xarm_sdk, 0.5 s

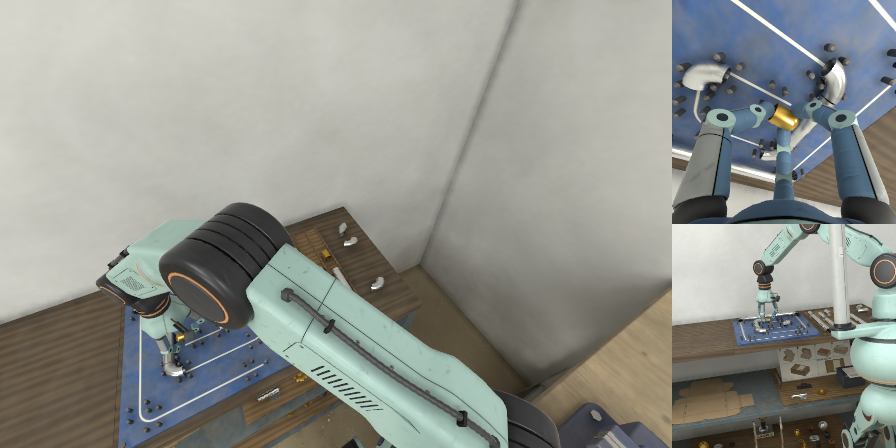R 458 394 859, 0 2 -100, -2 100 2, 26, tips 0 -21 146, 17 10 146, -19 10 146. Base. Camera 45 173 1529, 63 -32 -71, -45 -89 0
arm.set_servo_cartesian([457.9, 394.1, 858.7, 178.7, -0.1, -178.8])
arm.set_gripper_position(154)
arm.move_thumb(0.0, -21.2, 145.8)
arm.move_index(17.2, 10.0, 145.9)
arm.move_middle(-18.9, 10.3, 145.8)
base.move(0.0, 0.0, 0.0)

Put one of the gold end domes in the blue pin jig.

arm.set_servo_cartesian([458.1, 394.7, 833.0, 178.9, 0.2, -176.1])
arm.set_gripper_position(65)
arm.move_thumb(0.0, -18.2, 144.6)
arm.move_index(12.0, 9.0, 143.9)
arm.move_middle(-11.2, 6.4, 142.3)
